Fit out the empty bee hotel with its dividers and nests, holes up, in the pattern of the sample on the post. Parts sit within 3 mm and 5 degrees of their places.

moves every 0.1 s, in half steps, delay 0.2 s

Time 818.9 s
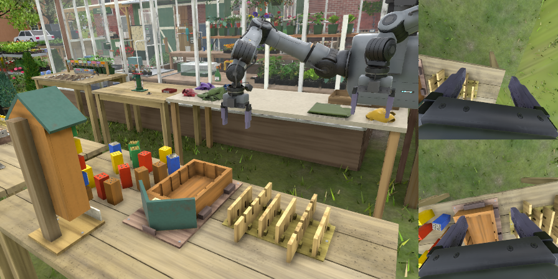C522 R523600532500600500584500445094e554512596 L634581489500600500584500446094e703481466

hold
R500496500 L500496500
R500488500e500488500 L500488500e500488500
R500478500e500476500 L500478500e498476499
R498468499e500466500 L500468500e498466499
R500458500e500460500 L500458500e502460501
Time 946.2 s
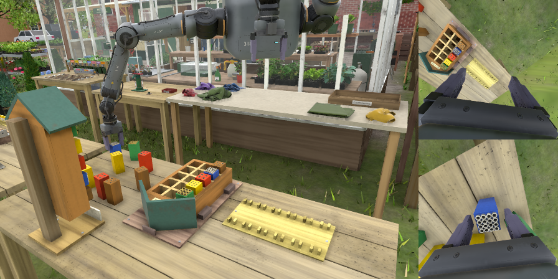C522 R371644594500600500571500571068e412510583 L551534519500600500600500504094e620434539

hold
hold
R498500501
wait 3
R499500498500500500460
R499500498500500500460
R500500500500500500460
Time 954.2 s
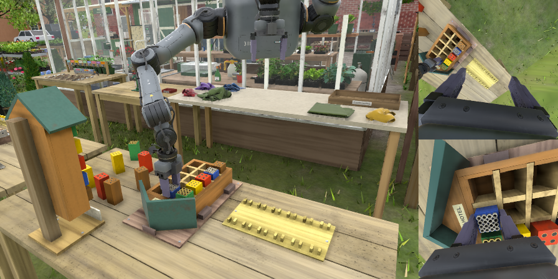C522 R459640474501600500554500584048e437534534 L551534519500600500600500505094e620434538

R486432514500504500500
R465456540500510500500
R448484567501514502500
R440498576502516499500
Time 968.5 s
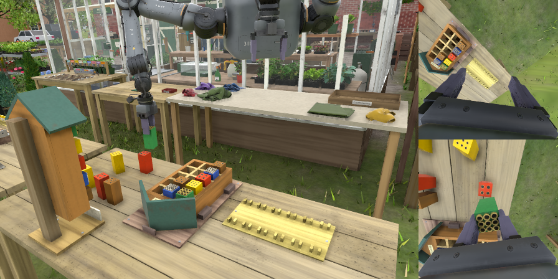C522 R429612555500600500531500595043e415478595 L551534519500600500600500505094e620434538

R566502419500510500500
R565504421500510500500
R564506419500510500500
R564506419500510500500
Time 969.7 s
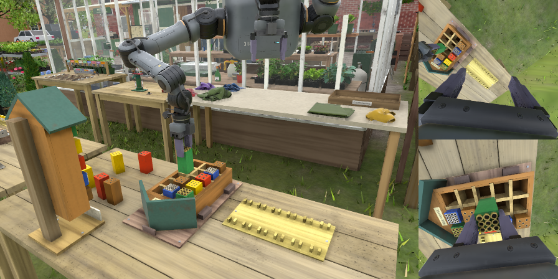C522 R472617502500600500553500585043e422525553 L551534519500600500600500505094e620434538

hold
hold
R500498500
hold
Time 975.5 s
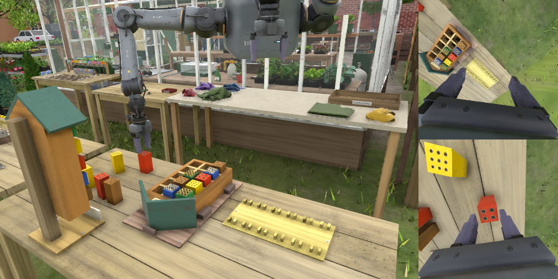C522 R417636560500600500555500584048e411494585 L551534519500600500600500504094e620434538

R501526502
hold
hold
hold
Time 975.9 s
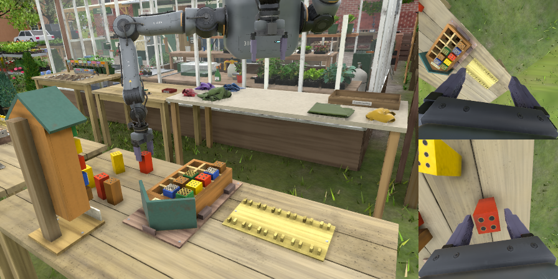C522 R417644560500600500555500584068e411503582 L551534519500600500600500505094e620434538

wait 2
R499500498500500500460
R499500498500500500460
R500500500500500500460
hold
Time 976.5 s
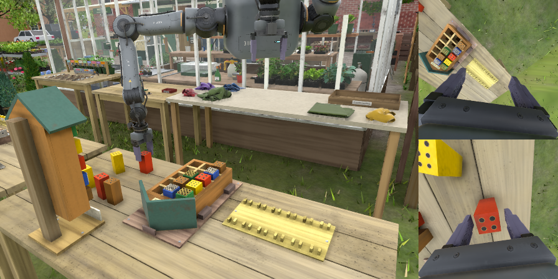C522 R417644559500600500555500584068e411503582 L551534519500600500600500505094e620434538

R500500500500500500460
R500500500500500500460
R500500500500500500490
R500500500500500500490
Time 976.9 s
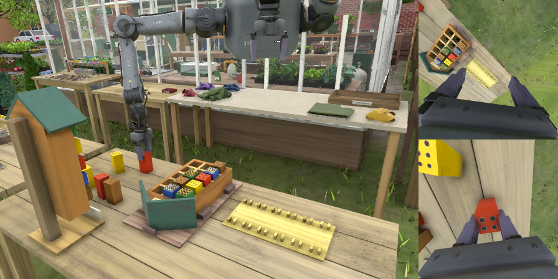C522 R417644559500600500555500584044e411503582 L551534519500600500600500505094e620434538

R500486500500500500490
R502462499
R516442488
R544436465
R567440449
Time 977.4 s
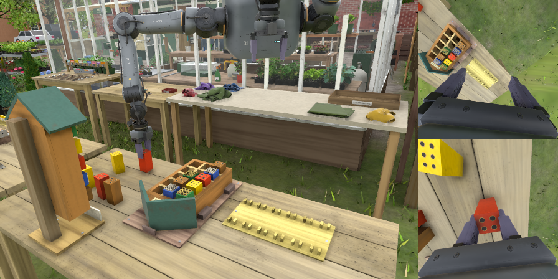C522 R417640559500600500555500584043e411499583 L551534519500600500600500505094e620434538

R575448443
R578456441
R583462437
R584466439
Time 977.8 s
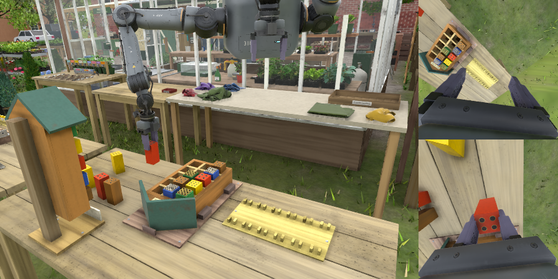C522 R430627550500600500555500584043e411494585 L551534519500600500600500505094e620434538

R584468439
R584472436
R586476435
R587478436
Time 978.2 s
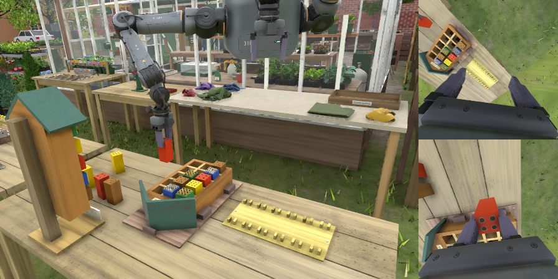C522 R449619536500600500555500584043e411501579 L551534519500600500600500505094e620434538

R586482435
R584492436e537568415
R584504436e545556408
R566516451500498500500e542536424
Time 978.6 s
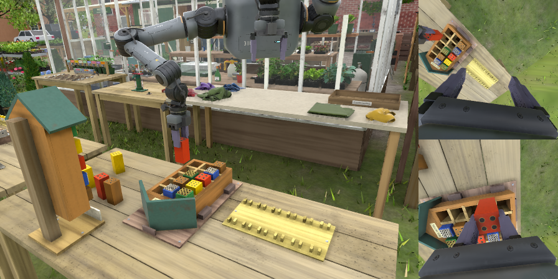C522 R468614521500600500555500584043e416517565 L551534519500600500600500505094e620434538

R537532473e530520454
R515532490e514508479
R503516498
hold
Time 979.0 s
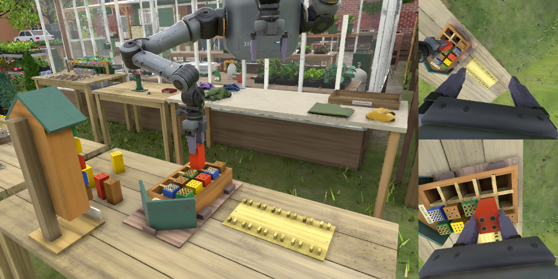C522 R482618511500600500554500584043e424526548 L551534519500600500600500505094e620434538

hold
hold
R500508500
R500516500
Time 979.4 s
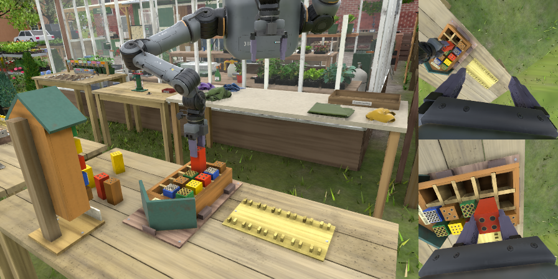C522 R482620510500600500554500584043e425527548 L551534519500600500600500504094e620434538

R500520500
R500518500
R500518500
R500520500
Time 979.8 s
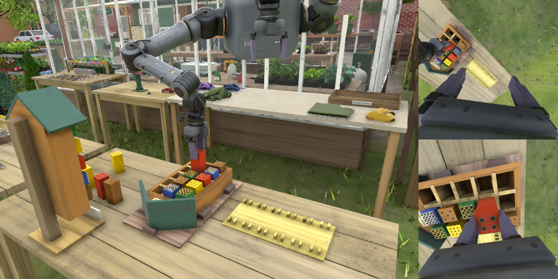C522 R482623510500600500554500584043e425528548 L551534519500600500600500505094e620434538

R500522500
R500524500
R500524500
R501524502
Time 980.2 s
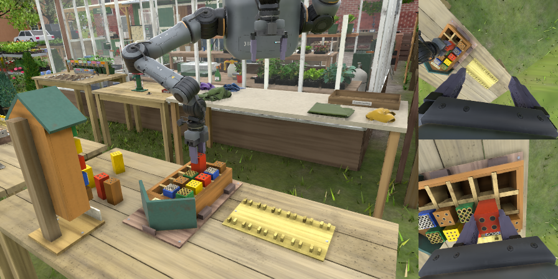C522 R482628510500600500554500584043e426530548 L551534519500600500600500505094e620434538

R500524500
R500524500
R500524500
R500524500
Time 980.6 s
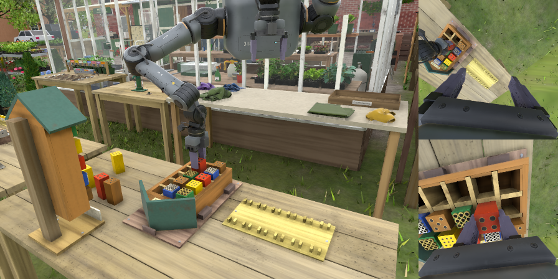C522 R482633510500600500554500584043e427532547 L551534519500600500600500505094e620434538

R500520500
R500516500
R500510500
hold
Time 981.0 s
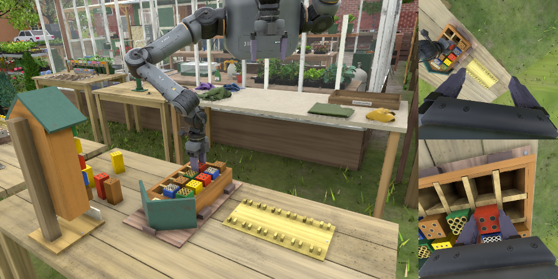C522 R482638510500600500554500584043e428535547 L551534519500600500600500505094e620434538

hold
R500500500500500500510
R500500500500500500505
hold
hold
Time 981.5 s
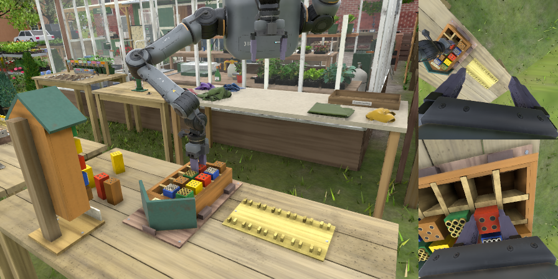C522 R482640510500600500554500584043e429535547 L551534519500600500600500505094e620434538

R500494500
R500462500
R493432498500502500500
R459442497500508500500
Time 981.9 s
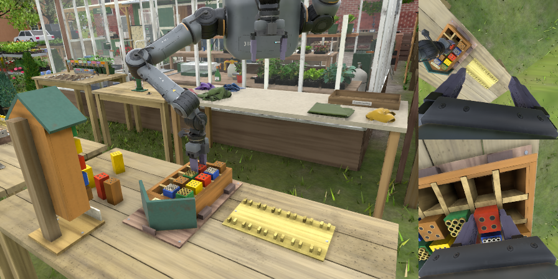C522 R483638511500600500554500584048e428535547 L551534519500600500600500505094e620434538

R425470498500512500500
R402490501500514500500
R395498499500516500500
R394500498500518500500
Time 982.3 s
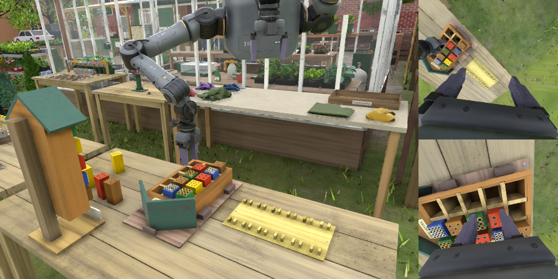C522 R471628510500600500559500581048e422527552 L551534519500600500600500504094e620434538

R392502496500518500500
R394504498500516500500
R394502498500516500500
R394502498500516500500
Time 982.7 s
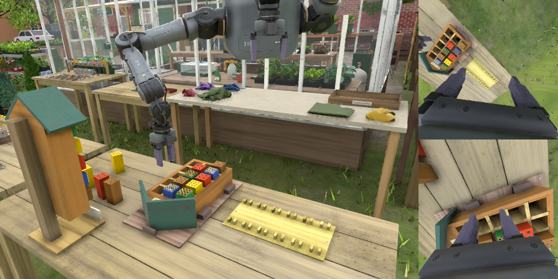C522 R447628509500600500570500572048e416519562 L551534519500600500600500505094e620434538

R392504496500518500500
R392506496500518500500
R394506498500516500500
R395506499500516500500
